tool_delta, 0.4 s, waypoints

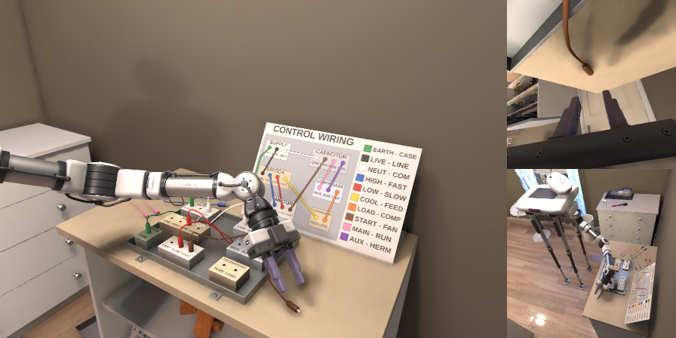R 80 495 575, 39 65 -65, 85 0 52, 36. Base. Camera 560, 0 39 92, 100 -1 0

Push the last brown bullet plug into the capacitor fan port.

R510501510500500500500 B500500500
